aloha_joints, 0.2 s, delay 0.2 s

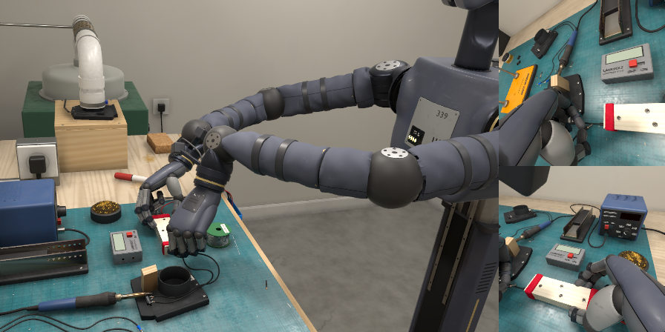R joints 67 36 -74 75 73 -38 48, 689 -102 22, -1 59 -81, 100 1 0, 30, tips 15 24 124, 23 69 125, 6 69 125, -10 43 56, -22 42 51. L joints 83 4 -90 57 57 -87 89, 662 28 22, -15 -5 -99, -81 -56 15, 0, tips 17 -38 107, 19 -52 108, 7 -44 66, -10 -42 59, -22 -41 54. Torso joints 698. Camera 860 745 533, -36 -85 -39, -93 35 9
[1.454, 0.070, -1.576, 0.999, 0.987, -1.524, 1.551, 0.00, 0.017, -0.038, 0.107, 0.019, -0.052, 0.108, 0.007, -0.044, 0.066, -0.010, -0.042, 0.059, -0.022, -0.041, 0.054, 1.174, 0.625, -1.294, 1.316, 1.279, -0.659, 0.843, 0.31, 0.015, 0.024, 0.124, 0.023, 0.069, 0.125, 0.006, 0.069, 0.125, -0.010, 0.043, 0.056, -0.022, 0.042, 0.051, 0.698]

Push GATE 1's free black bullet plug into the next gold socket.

[1.462, 0.107, -1.562, 0.966, 1.081, -1.386, 1.230, 0.00, 0.019, -0.054, 0.096, 0.022, -0.037, 0.097, 0.007, -0.044, 0.065, -0.011, -0.042, 0.058, -0.021, -0.041, 0.054, 1.176, 0.621, -1.295, 1.317, 1.275, -0.661, 0.849, 0.15, 0.018, 0.057, 0.111, 0.021, 0.051, 0.120, 0.006, 0.053, 0.118, -0.011, 0.043, 0.056, -0.022, 0.042, 0.051, 0.698]
